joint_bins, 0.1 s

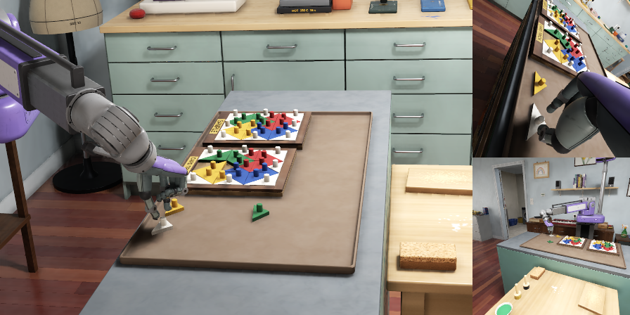R joints 53 83 146 35 -96 -109, 472 -400 50, 0 0 -100, 57 82 0, 7, tips 15 29 122, 15 66 123, 7 36 87, -8 32 78, -18 32 70. Torso joints 701. Base. Camera 631 -1771 688, -1 93 -37, 100 -2 -6

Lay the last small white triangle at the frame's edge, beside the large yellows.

128 126 128 128 130 127 7 128 130 128 128 126 128 128 128 128 128 128 128 128 128 128 128 128 128 128
